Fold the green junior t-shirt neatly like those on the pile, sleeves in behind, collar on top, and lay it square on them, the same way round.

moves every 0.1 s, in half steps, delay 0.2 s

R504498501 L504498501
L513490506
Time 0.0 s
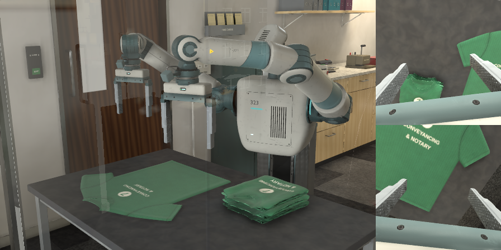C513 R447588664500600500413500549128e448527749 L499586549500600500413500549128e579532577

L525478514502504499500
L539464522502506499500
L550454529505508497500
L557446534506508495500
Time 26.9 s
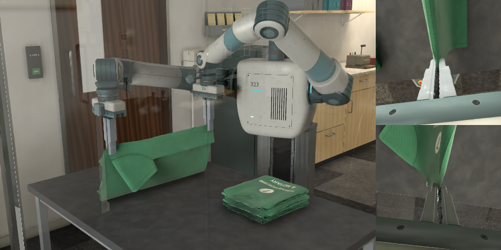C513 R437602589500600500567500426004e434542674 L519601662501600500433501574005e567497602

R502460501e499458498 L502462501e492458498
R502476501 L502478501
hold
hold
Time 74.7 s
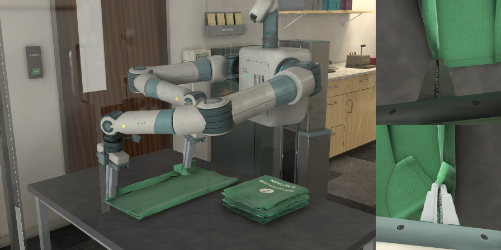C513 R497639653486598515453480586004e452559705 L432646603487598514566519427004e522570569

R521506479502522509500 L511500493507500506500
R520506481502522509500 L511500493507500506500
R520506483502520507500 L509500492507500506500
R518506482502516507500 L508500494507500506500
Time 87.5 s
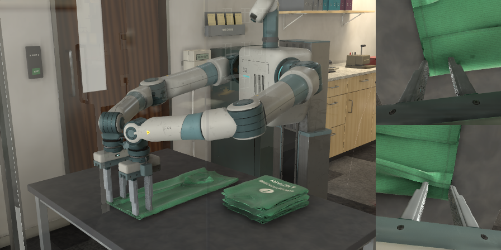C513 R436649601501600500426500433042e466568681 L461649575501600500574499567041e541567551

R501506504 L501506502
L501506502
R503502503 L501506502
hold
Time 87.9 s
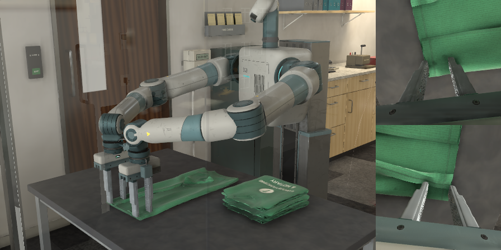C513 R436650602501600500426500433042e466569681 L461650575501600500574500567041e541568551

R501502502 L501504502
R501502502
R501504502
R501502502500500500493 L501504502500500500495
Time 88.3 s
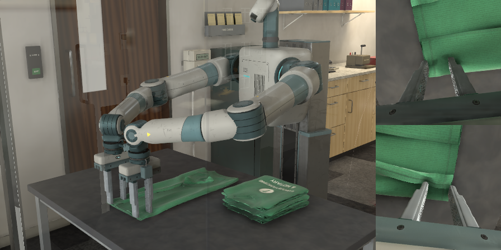C513 R437650602500600500426500433042e466569681 L461650575501600500574500567041e541568551

R503502505 L503506503
R505502506500500500495 L505506506500500500496
R504504507 L507504506
R504504507500500500496 L507504506500500500495
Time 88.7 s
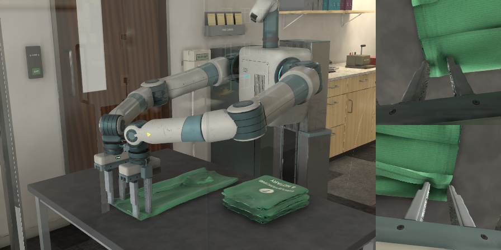C513 R437651602500600500426500433033e466569681 L461650576500600499574500567033e541568551

R506504508 L507504506
R506502508500500500495 L507506506500500500495
R506504508 L507506506
R506504508500500500496 L507504506501500498496
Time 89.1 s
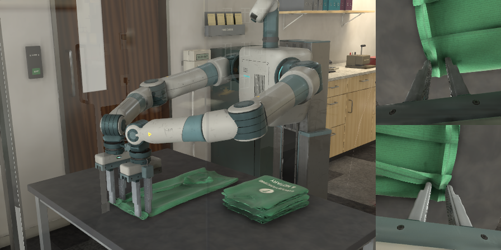C513 R437651602500600499426500433025e465569682 L462650576500600499574500567025e542568550

L507504506
R504504507501500498494 L507506506501500498495
R505504510 L507506506
R505504510502500499494 L507506506500502500495
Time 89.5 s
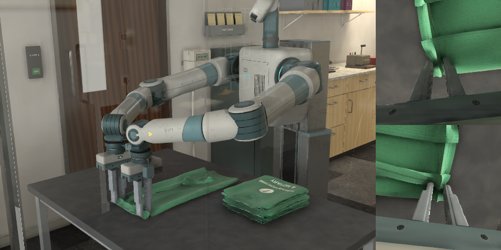C513 R438650603500600499426499433018e464569683 L463650577500600499574500567018e542568550

R505504510 L507504506
R506504508502500501493 L507504506500500500493
R505504506500500500493 L505506504501500498493
R503504505500500500495 L503506503
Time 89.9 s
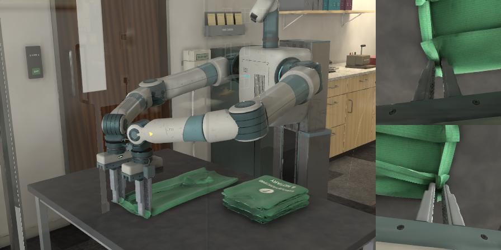C513 R439650603500600500426500433010e464569684 L463650577500600499574500567007e542568550

R503504505500500500495
hold
hold
R501504504
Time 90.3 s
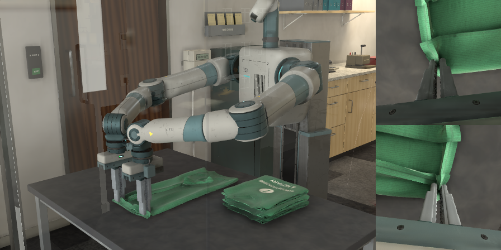C513 R439650603500600499426500433007e463569685 L463650577500600500574500567007e542568550

hold
hold
L503504503
hold
L503506503
hold
hold
L503504503
hold
L503506503
hold
R501502504
hold
R501504504
hold
L503504503
hold
L503506503
hold
hold
hold
hold
hold
hold
hold
hold
hold
hold
L503504503
hold
L503506503
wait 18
R506500508 L507500506
R509496511 L510496509502500501500
R512492514 L513492512
R514488517 L514488515
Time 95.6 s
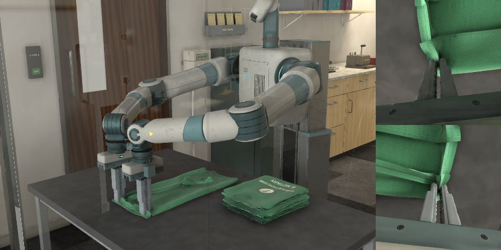C513 R439650604500600499426500433007e463569685 L464650578501600500574500567007e543568550

R515484519 L516484515
R517482520 L518482518
R519480520 L518480518
R521478521 L520478518499500502500
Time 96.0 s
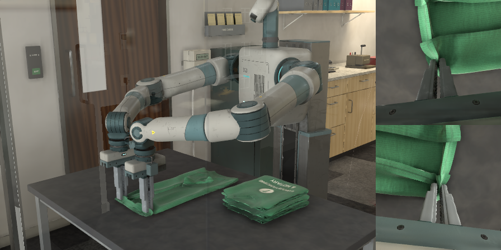C513 R441648606500600500426500433007e460568689 L466649580500600500574500567006e544568548

R523474521499500502500 L521474521
R524472524 L524472524498498501500
R526468524 L526470526498500501500
R527468529498500501500 L527468527498500501500
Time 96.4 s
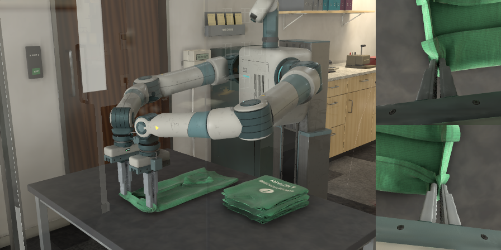C513 R445645609499600499426499433007e457566694 L469645583499600500574501567006e546566547

R529466529 L529466528
R531466530498500501500 L531466528499500502500
R533464531 L531464530498500501500
R532466533499500502500e486476525 L533464531498500501500
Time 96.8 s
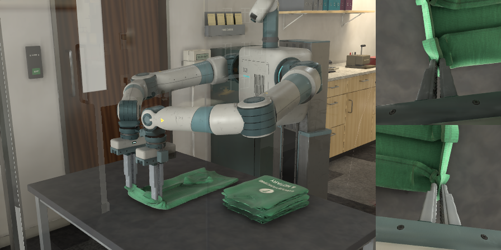C513 R449640613498600498426497433007e454563700 L474640587498600499574502567006e548564545

R532466533 L533464531498500501500
R532466533498500501500 L535466531e503480497
R533466531 L533468531499500502500
R533468531498500501500 L533468531498500501500
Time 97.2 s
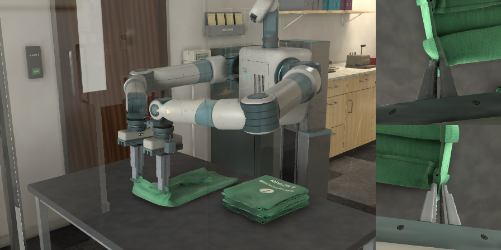C513 R454634618497600497426496433007e451559706 L479634592497600497574504567006e550561544

R533472531 L531472530498500501500
R531474530499500502500 L531472530498500501500
R529474529499500502500 L529476529498500501500
R529476529497500503500 L529476529497500503500
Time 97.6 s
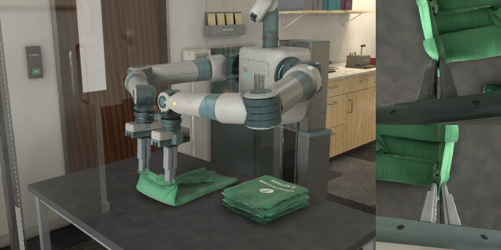C513 R460629623496600496426494433007e450556710 L484629597495600496574506567006e551558543

R529478529497498503500 L529478528
R529480529497500503500 L529480528497500503500
R531480528497500503500 L529482528497500503500
R531482528 L529482528497500503500
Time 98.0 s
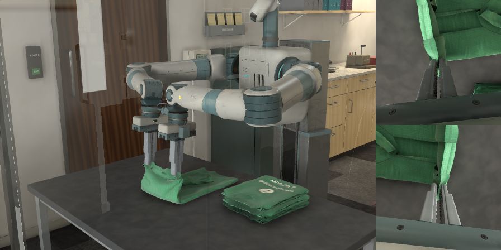C513 R464625628493600494426491433007e448554714 L489625601494600495574508567006e551556543

R529482528497500503500 L529482528
R529484529 L529482528498500501500
R529484528497500503500 L529484528497500503500
R527486527 L527486527497500503500
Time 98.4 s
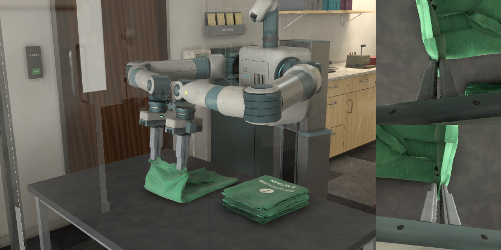C513 R469622632491599492426489434007e447553718 L494622606492599493574511567006e551555543

R519490520 L519490520
hold
hold
hold
